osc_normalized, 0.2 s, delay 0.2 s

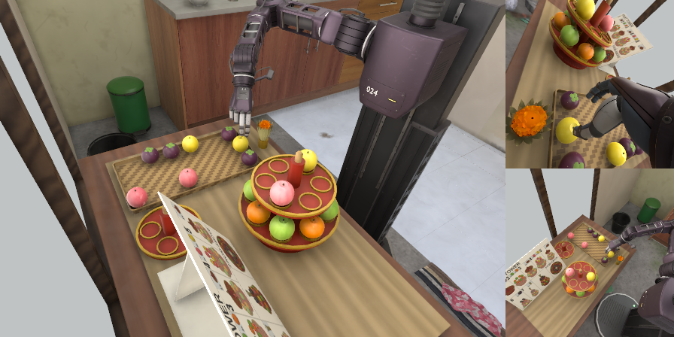R 386 -257 119, 2 2 -100, 69 72 3, 55, tips 13 6 105, 20 73 105, 5 73 105, -9 34 55, -18 33 50. Base. Camera 903 325 659, -51 -53 -67, -75 66 6

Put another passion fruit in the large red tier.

[0.006, -0.005, -0.015, 0.000, 0.000, 0.000, -0.36, 0.000, 0.000, 0.000, 0.000, 0.000, 0.000, 0.000, 0.000, 0.000, 0.000, 0.000, 0.000, 0.000, 0.000, 0.000, 0.000, 0.000, 0.000]
